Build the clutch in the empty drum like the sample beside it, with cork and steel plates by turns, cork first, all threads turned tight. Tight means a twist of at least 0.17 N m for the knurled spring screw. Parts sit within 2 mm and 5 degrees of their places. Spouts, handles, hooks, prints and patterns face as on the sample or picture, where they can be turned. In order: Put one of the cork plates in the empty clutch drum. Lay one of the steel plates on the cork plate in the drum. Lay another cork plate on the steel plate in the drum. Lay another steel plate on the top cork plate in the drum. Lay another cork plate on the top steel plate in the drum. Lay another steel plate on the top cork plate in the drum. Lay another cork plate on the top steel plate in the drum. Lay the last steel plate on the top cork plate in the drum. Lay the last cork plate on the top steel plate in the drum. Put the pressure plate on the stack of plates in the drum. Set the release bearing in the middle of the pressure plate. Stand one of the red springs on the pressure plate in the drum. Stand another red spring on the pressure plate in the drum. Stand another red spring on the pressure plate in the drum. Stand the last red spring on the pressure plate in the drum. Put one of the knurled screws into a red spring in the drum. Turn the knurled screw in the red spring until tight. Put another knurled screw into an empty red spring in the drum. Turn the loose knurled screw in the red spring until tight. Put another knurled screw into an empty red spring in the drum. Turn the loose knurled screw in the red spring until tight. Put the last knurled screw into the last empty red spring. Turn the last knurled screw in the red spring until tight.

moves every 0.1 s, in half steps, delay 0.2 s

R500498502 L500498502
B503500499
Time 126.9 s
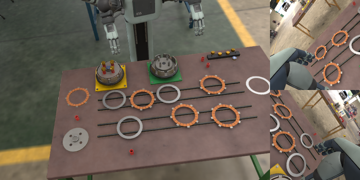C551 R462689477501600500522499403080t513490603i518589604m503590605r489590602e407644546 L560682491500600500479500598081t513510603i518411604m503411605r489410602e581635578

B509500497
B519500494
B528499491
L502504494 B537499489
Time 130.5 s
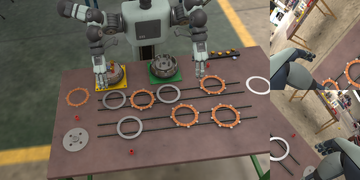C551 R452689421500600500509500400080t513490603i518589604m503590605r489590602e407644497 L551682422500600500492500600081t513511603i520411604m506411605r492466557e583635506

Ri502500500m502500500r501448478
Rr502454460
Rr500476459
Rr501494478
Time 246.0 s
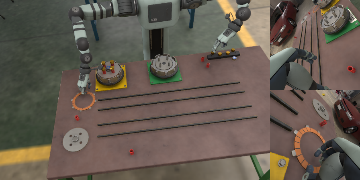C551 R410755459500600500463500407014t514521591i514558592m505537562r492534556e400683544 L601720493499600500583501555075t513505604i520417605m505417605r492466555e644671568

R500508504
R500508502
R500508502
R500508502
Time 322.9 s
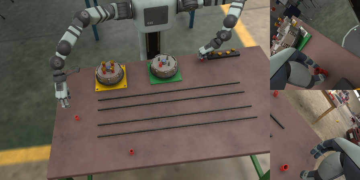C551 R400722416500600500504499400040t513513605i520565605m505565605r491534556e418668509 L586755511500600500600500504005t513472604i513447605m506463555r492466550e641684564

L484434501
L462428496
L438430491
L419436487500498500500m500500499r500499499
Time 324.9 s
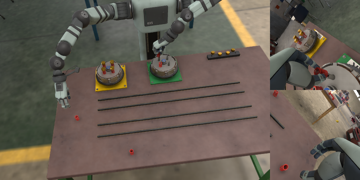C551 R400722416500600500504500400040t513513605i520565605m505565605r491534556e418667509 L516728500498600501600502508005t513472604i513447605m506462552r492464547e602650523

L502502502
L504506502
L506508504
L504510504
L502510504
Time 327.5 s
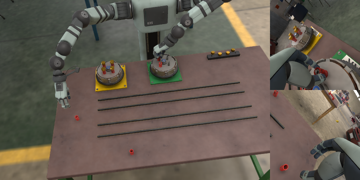C551 R400722416500600500504500400040t513513605i520566605m505565605r491534556e418667509 L517736500498600500600502509005t513472604i513447605m506462552r492464547e601654519

Rt500482498i495515498m501484468
Ri496508498m501493479
Rm500499490
Rm500499495
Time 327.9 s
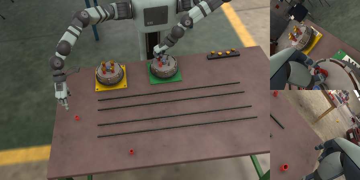C551 R400722416500600500504500400058t512492604i515587605m505538570r491534556e418667509 L517736500498600500600502509005t513472604i513447605m506462552r492464547e601654519

Rm500500496
R502508504t500503501i500497501 Lt500494498i501506498
R502526504t500506501i500494501m500500499 Lt501500500i500501500
R502548502t500509501i500491501 L502500502t500501500i500499500
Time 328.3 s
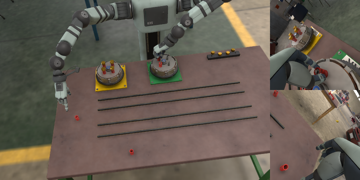C551 R400722416500600499504499400060t512490603i513588604m505537563r491534556e418667509 L517736500498600500600502509005t513472604i513447605m506462552r492464547e601654519

R502564502t500511500i500490500
R502570502t500511500i500490500 L502496502t500501500i500499500
R504566502t500511500i500490500 L502492502i500499500
R504556504t500511500i500490500 L504478502t500505500i500495500m500500501
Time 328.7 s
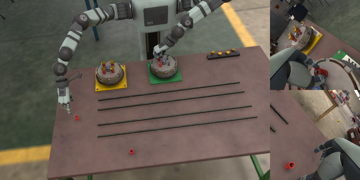C551 R400734416500600500504500400043t513501605i513577605m505537562r491534556e416672508 L517736500498600500600502509008t513474605i513445605m506462552r492464547e601654519

R502542504t500511500i500490500 L508460502t500509500i500493500m500501505r500501504
R502526504t500501500i500498500 L524450505500494500500i500495500m500502506r500501505
Rt500505499i500493499m500500499r500500498 L552446506500488500500i500498500m500501506r500500505e552490552
R504498502t500499500i500498500m501500500r500500499 L580452505500482500500m499500505r500501505
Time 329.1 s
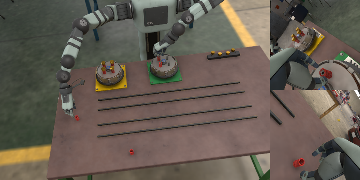C551 R400746416500600500504500400024t513514605i513564605m505537562r491534556e414677508 L518730500498600500600502509016t513480605i513439605m506463555r492465549e603651522

Rt500503500i500497500 L596462506502478500500
Rt500501500m500500501r500500501 L604472506502476500500m500499502
Rt501508499i501493499m500500499r500500499 L606480507500476500500r500500501
Rt500502500i500499500m499500500r500500501 L606486507500476498500m500500501r500500501
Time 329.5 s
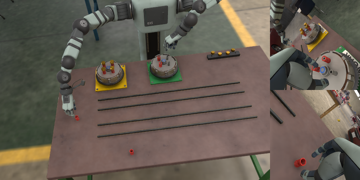C551 R400746416500600499503499400021t513515604i513561605m506537562r491534555e414679507 L536721501498600500597502524020t513483605i513438605m505464561r492466554e617651536

Rt500503500i500497500r500500501 L606490507500476498500
Rt499499501i499503501m500500501 L606492507500476498500e555570566
L608494507500476498500e550588556
Rt500499500 L608498505500476498500e538590548
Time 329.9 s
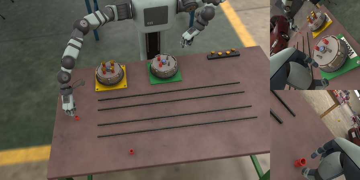C551 R400746416500600500503500400015t513519604i513558605m505536562r491534556e415679507 L559718502498600499591502541020t513483605i513438605m505464562r492466555e632660555

L608498505502476498500e526580541
L610500505502474498500
L608502507500474498500
L602504506500476496500
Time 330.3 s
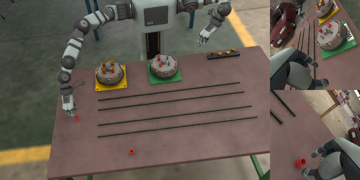C551 R400746416500600500503500400018t513518604i513561606m505536563r491534556e415679507 L582718503498600500582501557020t513483605i513438605m505464562r492466555e641679567

L592508504500480496500
L574514503500484498500
Re504502496 L554518502500488498500e499512516
L532514503500492496500
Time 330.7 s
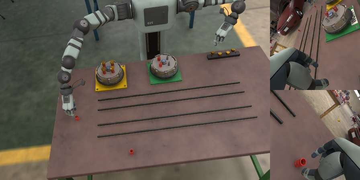C551 R400746416500600499503499400018t513518604i513561606m505536563r491534556e415679507 L603719504499600500571501570020t513483605i513438605m505464562r492466555e642691574

L518508503
hold
L500498502500500500500
L498500502
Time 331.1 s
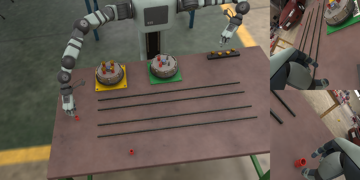C551 R400746416500600500503500400018t513518604i513561606m505536563r491534556e415679507 L609722504500600500568500573020t513483605i513438605m505464562r492466555e642694577

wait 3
R502498504
hold
R500498502
hold
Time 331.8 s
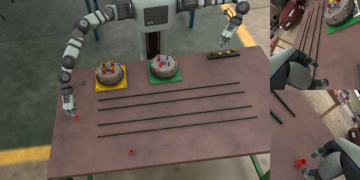C551 R400746416500600499504499400018t513518604i513561606m505536563r491534556e414678507 L609722504500600500568500573020t513483605i513438605m505464562r492466555e642694577

R502502500
R504518494
R505534488
R502538490
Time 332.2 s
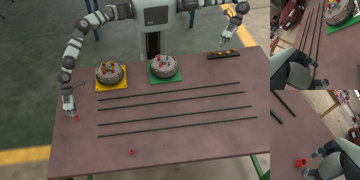C551 R400747416500600499503499400018t513518604i513561606m505536563r491534556e415679507 L609722504500600500568500573020t513483605i513438605m505464562r492466555e642694577

R500532496
R500516502
hold
R500498504
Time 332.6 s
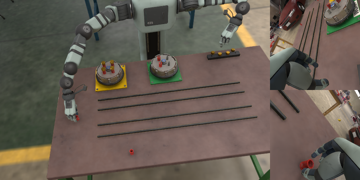C551 R401755414500600500503500400018t513518604i513561606m505536563r491534556e417684504 L609722504500600500568500573020t513483605i513438605m505464562r492466555e642694577

hold
Rt500502500i500497500
Rt500505500i500493500
Rt500505500
Rt500504500i501493500
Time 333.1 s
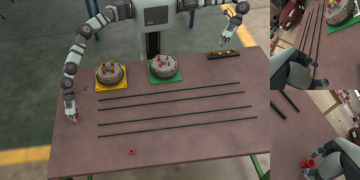C551 R401755414500600499503499400017t513518604i513560606m505536563r491534556e417685504 L609722504500600500568500573020t513483605i513438605m505464562r492466555e642694577

Rt500504500i501493500
Rt500504500i501493500
Rt499500500i500497499
Rt500505498i501493497m500500499r500500499
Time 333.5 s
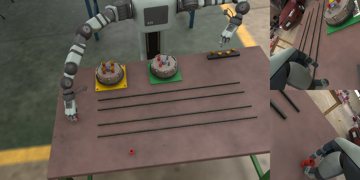C551 R401755414500600500503500400008t513524604i513552606m505537563r491534556e417685504 L609722504500600500568500573020t513483605i513438605m505464562r492466555e642694577

Rt501511497i502489496m500500497r500500497
Rt502514496i502488496
Rm500500497r500500497
Rt501514496i501488495m500500497
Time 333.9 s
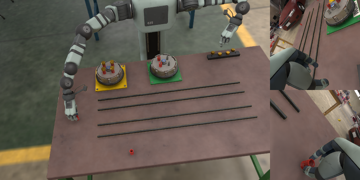C551 R401755414500600500503500400006t513524604i514549605m505537561r491534554e417685504 L609722504500600500568500573020t513483605i513438605m505464562r492466555e642694577

Rr500500498
Rm500500497r500500498
hold
R502496502t502513496i502488496m500500497r500501498
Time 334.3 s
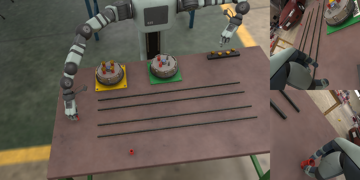C551 R401755414500600500503500400006t513524604i513549605m505537558r491534551e417685504 L609722504500600500568500573020t513483605i513438605m505464562r492466555e642694577

R504480504500498500500
R508462508500496500500
R525450519500492500500m500501498r500501498
R547446530500484500500
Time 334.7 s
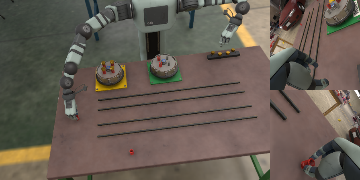C551 R401753414500600500504500400006t513525604i513550605m506537555r491534549e417683504 L609722504500600500568500573020t513483605i513438605m505464562r492466555e642694577

R568448539500476500500
R582454548500470500500e476460541
R590460552500468500500e476470539
R592466554500468498500
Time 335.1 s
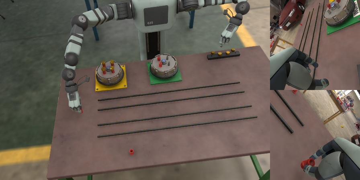C551 R411743419500600499515499401006t513525604i513550605m506538553r491535547e413673511 L609722504500600500568500573020t513483605i513438605m505464562r492466555e642694577

R592472554502468498500
R592476554502466500500
R594478552500466500500
R594480554500466498500
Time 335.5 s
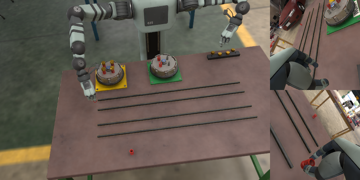C551 R430735431500600499539499408006t513525604i513550605m506538553r491535547e408666519 L609722504500600500568500573020t513483605i513438605m505464562r492466555e642694577

R594480556500466498500
R594482554500466498500
R594484554500466498500
R594484554500466500500
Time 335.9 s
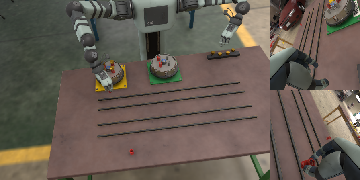C551 R451731442500600499561499421006t513525604i513550605m506538553r491535547e408662523 L609722504500600500568500573020t513483605i513438605m505464562r492466555e642694577

R596486554500466500500e521486487
R594488554502468498500e523488483
R594490554502468498500e529486479
R594488554500466498500
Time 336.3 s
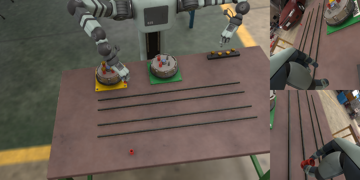C551 R472728454500600499579499439006t513525604i513550605m506538553r491535547e411658522 L609722504500600500568500573020t513483605i513438605m505464562r492466555e642694577

R594490554500466498500
R594492554500466500500
R594494556500466500500
R592494554500466498500
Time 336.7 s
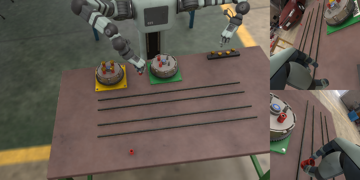C551 R493726465501600500592499461006t513525604i513550605m506538553r491535547e418654517 L609722504500600500568500573020t513483605i513438605m505464562r492466555e642694577

R592498554500466498500
R592500552500468498500
R584502550500470498500e561498469
R572504543498474498500e557502472
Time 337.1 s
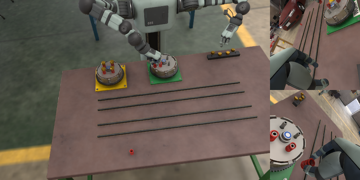C551 R514725477501600500599499486006t513525604i513550605m506538553r491535547e431650511 L609722504500600500568500573020t513483605i513438605m505464562r492466555e642694577

R555508532498480500500e547504478
R537512524500486500500t500512496i502486495r500501500e537506482
R517508513500492498500
hold
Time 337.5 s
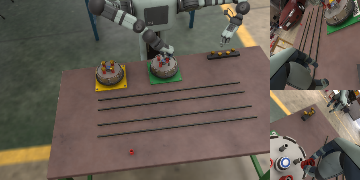C551 R530726486501600500600499505006t513525604i513550605m506538553r491535547e444650505 L609722504500600500568500573020t513483605i513438605m505464562r492466555e642694577

hold
hold
hold
hold
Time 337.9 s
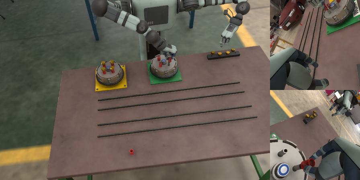C551 R533727488502600500600498509006t512525604i513550605m506538553r491536547e446650504 L609722504500600500568500573020t513483605i513438605m505464562r492466555e642694577

R496500502
hold
hold
hold
R496500502
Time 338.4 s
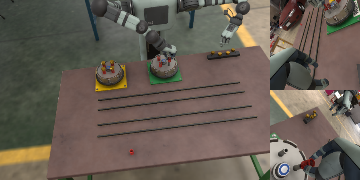C551 R532728488502600500600498509006t512525604i513550605m506538553r491536547e446650504 L609722504500600500568500573020t513483605i513438605m505464562r492466555e642694577

R496506502
R496510504
R496510504
R498510502
R498510502
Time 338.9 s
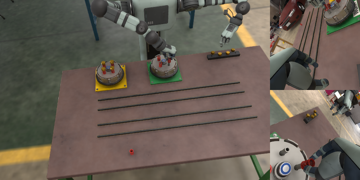C551 R532729488502600500600498509006t512525604i513550605m506538553r491536547e446651504 L609722504500600500568500573020t513483605i513438605m505464562r492466555e642694577

R498510502
R498510502
R498510502
R498508502
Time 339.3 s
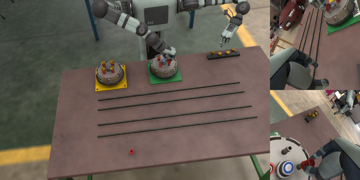C551 R532731488502600500600498509006t512525604i513550605m506538553r491536547e446652503 L609722504500600500568500573020t513483605i513438605m505464562r492466555e642694577

R498508502
R498510502
R498510502t502513497i502487496
R498510502
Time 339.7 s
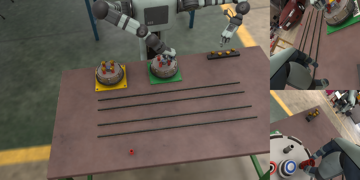C551 R532734488502600500600498509006t512525604i513550605m506538553r491536547e446653502 L609722504500600500568500573020t513483605i513438605m505464562r492466555e642694577

R498508502
hold
hold
Rt501507498i501493498
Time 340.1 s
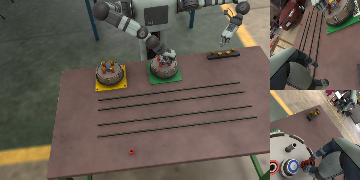C551 R532736488502600500600498509006t513525604i513550606m506538553r491536547e447654501 L609722504500600500568500573020t513483605i513438605m505464562r492466555e642694577

Rt500499500i500499500
Ri500501500
hold
Rt500499500i500501500
Ri500501500
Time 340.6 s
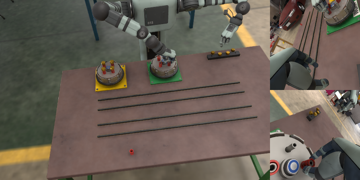C551 R532736488502600500600498509009t513523604i513551606m506538553r491536547e447654501 L609722504500600500568500573020t513483605i513438605m505464562r492466555e642694577

Rt500495500i499505499
Rt500492500i499510499m500500502r500499504
Rt500494500i500508500m500499506r500498505
Rt500498500m500499504r500498506
Rt500501500i500501500m500500505r500499504
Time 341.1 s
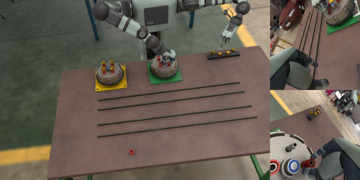C551 R532736488502600500600498509016t513518604i512556605m506538553r491536548e447654501 L609722504500600500568500573020t513483605i513438605m505464562r492466555e642694577

Rt500502500m500500505r500500503
Rr500500502
hold
R498496502
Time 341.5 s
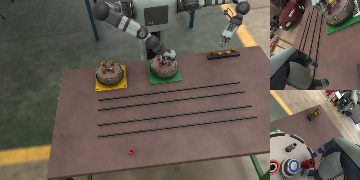C551 R532736488502600500600498509019t513517604i512561606m506537560r491534554e447654501 L609722504500600500568500573020t513483605i513438605m505464562r492466555e642694577

R498492502
R496480498500502500500
R490466492500504500500
R477466473500512500500
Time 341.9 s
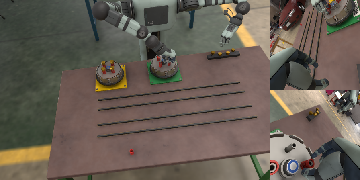C551 R532735488502600500600498509018t513518604i512561605m506537562r491534555e447654501 L609722504500600500568500573020t513483605i513438605m505464562r492466555e642694577

R460476446500522500500
R443486425502530500500
R438492415500534500500
R436498413500536500500
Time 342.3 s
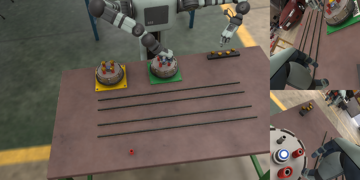C551 R524729477502600500600498493018t513518604i512561605m506537562r491534555e440652505 L609722504500600500568500573020t513483605i513438605m505464562r492466555e642694577

R436500413500536500500e476518499
R436502413500536502500e480518497
R436504413500536502500
R436504413500536502500
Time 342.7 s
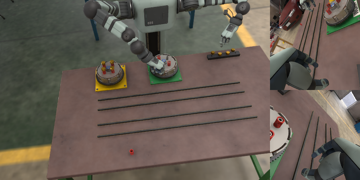C551 R512728460502600500595498470018t513518604i512561605m506537562r491534555e436654505 L609722504500600500568500573020t513483605i513438605m505464562r492466555e642694577

R436506413498536500500
R436508413498536500500
R436512413500536502500
R438514413500536502500
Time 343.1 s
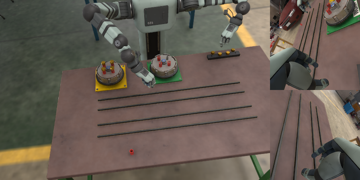C551 R499730440501600500584499445018t513518604i512561605m506537562r491534555e434657504 L609722504500600500568500573020t513483605i513438605m505464562r492466555e642694577

R438518413498536500500
R438522415498534500500
R437526417498534502500
R443532424498532502500
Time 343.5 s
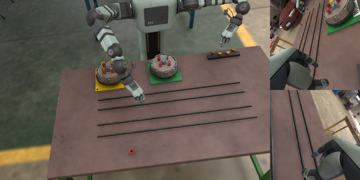C551 R485733420501600500566500425018t513518604i512561605m506537562r491534555e437662500 L609722504500600500568500573020t513483605i513438605m505464562r492466555e642694577

R451536434498528500500
R464540452500520500500
R477540471500512500500
R489528487498506500500
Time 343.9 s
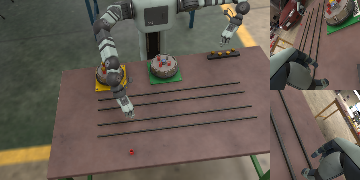C551 R474741404500600500548500412018t513518604i512561605m506537562r491534555e444673493 L609722504500600500568500573020t513483605i513438605m505464562r492466555e642694577

R494512498
hold
hold
hold
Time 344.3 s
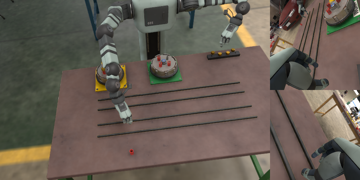C551 R472746401500600500544500410018t513518604i512561605m506537562r491534555e447679491 L609722504500600500568500573020t513483605i513438605m505464562r492466555e642694577

B503500500
B511500500
B523500499
B534500498
